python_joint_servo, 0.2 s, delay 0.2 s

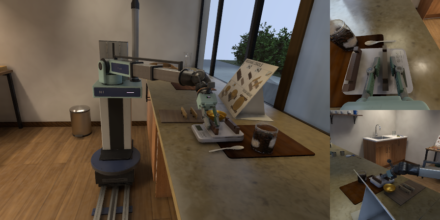R joints -36 92 164 179 -38 -51 -128, 885 472 55, 81 0 -58, -3 -100 -4, 26. Torso joints 563. Base. Camera 1541 178 352, -93 15 -34, 14 99 5
arm.servo_j([-0.627, 1.613, 0.164, 0.179, -0.662, -0.884, -2.236])
arm.gripper.move(0.026)
torso.move(0.563)
base.move(0.000, 0.000, 0.000)

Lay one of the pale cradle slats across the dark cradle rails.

arm.servo_j([-0.636, 1.659, 0.154, 0.169, -0.646, -0.926, -2.263])
